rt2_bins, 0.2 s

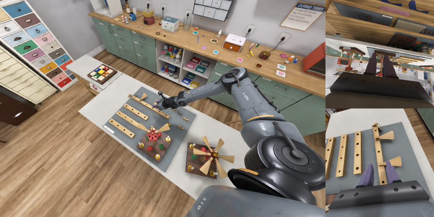R 595 -341 118, 70 17 -69, 23 -97 -1, 36. L 214 256 139, 19 -74 -64, 97 25 0, 20. Base. Camera 208 -47 866, 37 -35 -86, -69 -72 0

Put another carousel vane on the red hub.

0 137 130 113 127 129 127 157 128 128 128 128 128 128 200 128 128 128
